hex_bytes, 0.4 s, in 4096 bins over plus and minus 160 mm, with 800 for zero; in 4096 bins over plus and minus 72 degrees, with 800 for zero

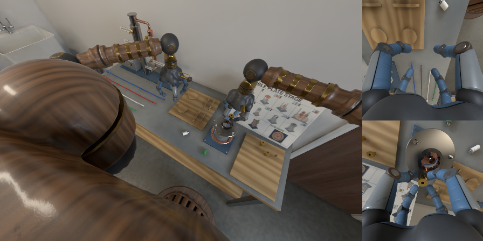R 281 587 442, 0 100 0, -54 0 84, 40, tips 0 -30 179, 30 0 179, 0 29 179, -30 0 179. L -50 562 593, 0 100 0, 21 0 -98, 84, tips 0 52 179, 52 0 179, 0 -52 179, -52 0 179. Camera 1611, 0 82 57, 100 0 0

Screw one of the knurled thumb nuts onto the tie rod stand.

7FC7F97F57FD803363CC38008008008008008008008008008008008007FF800800800800800917800800800800800800800800800800800800
